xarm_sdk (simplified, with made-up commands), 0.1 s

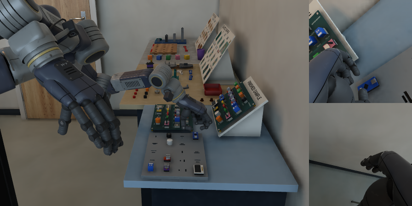R 369 -291 1099, 0 0 -100, 94 -34 0, 96, tips 15 -12 123, 21 106 124, 4 106 125, -13 107 122, -28 104 102. L 570 247 836, 5 0 -100, -100 -3 -5, 15, tips 17 -26 106, 17 -68 108, 6 -43 74, -10 -40 66, -21 -39 60. Base. Camera 546 -759 1355, -11 92 -38, 99 11 -3
right.set_servo_cartesian([369.5, -290.7, 1098.5, -179.9, 0.1, 70.0])
right.set_gripper_position(850)
right.move_thumb(15.0, -12.0, 123.1)
right.move_index(21.1, 105.7, 124.2)
right.move_middle(4.0, 106.3, 125.3)
right.move_ring(-12.5, 106.7, 121.6)
right.move_little(-28.1, 104.4, 102.2)
left.set_servo_cartesian([570.5, 246.6, 835.6, -176.9, -0.1, -88.1])
left.set_gripper_position(131)
left.move_thumb(17.1, -25.8, 106.3)
left.move_index(17.1, -68.0, 107.8)
left.move_middle(6.3, -43.3, 74.0)
left.move_ring(-9.9, -40.1, 65.8)
left.move_little(-21.5, -39.1, 59.9)
base.move(0.0, 0.0, 0.0)

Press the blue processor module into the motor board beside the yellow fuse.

right.set_servo_cartesian([369.5, -290.6, 1098.5, -179.9, 0.1, 70.0])
left.set_servo_cartesian([570.5, 246.5, 834.1, -176.6, 0.2, -88.1])
left.set_gripper_position(133)
left.move_thumb(16.9, -25.8, 106.3)
left.move_index(17.0, -68.0, 107.8)
left.move_middle(6.3, -43.4, 73.8)
left.move_ring(-9.9, -40.1, 66.0)
left.move_little(-21.1, -39.1, 59.2)
